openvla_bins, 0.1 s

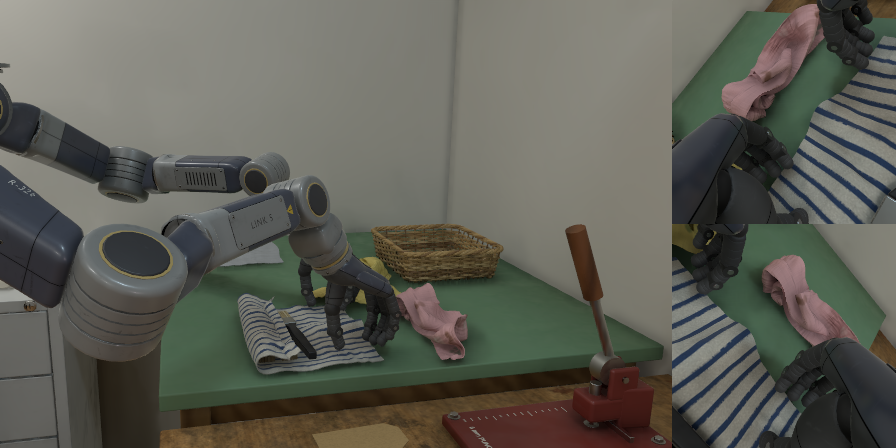R 27 164 923, -3 98 20, 82 -9 57, 38, tips 15 20 124, 21 74 125, 4 74 125, -13 74 121, -28 76 109. L -14 130 1078, -3 98 22, -99 -6 11, 38, tips 15 -20 124, 21 -73 126, 4 -73 126, -13 -74 121, -27 -76 110. Base. Camera 385, 2 -98 -21

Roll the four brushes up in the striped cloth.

128 130 129 128 128 128 103 128 128 128 128 128 128 128 128 128 128 128 128 128 128 128 128 130 129 128 128 128 103 128 128 128 128 128 128 128 128 128 128 128 128 128 128 128 128 128 128
